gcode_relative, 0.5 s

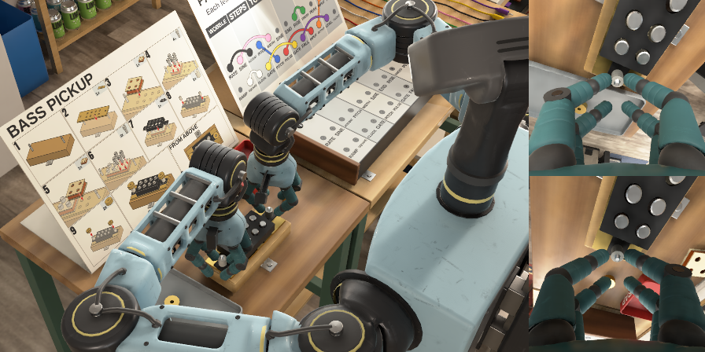R 401 -93 60, 3 -8 -100, 91 41 0, 15, tips 18 -16 131, 19 16 130, -19 16 130, -19 -15 130. L 387 75 60, -3 8 -100, -91 -42 0, 12, tips 19 15 130, 19 -13 129, -19 -13 129, -19 13 129. Base. Camera -73 584 1016, 40 -55 -73, -80 -60 1

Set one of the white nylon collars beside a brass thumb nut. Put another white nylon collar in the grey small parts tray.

T1 G91 G1 X-0.2 Y0.2 Z-1.4 A0.0 B0.0 C0.0 S13.4
T1 M100 (thumb) 0.0 5.2 -0.4
T1 M100 (index) 0.0 -5.2 -0.3
T1 M100 (middle) 0.0 -4.8 -0.2
T1 M100 (ring) 0.0 5.4 -0.1
T2 G91 G1 X-0.3 Y0.1 Z-0.4 A0.0 B0.0 C0.0 S14.2
T2 M100 (thumb) 0.0 -4.2 -0.1
T2 M100 (index) 0.0 4.8 0.2
T2 M100 (middle) 0.0 5.7 0.8
T2 M100 (ring) 0.0 -5.5 0.8
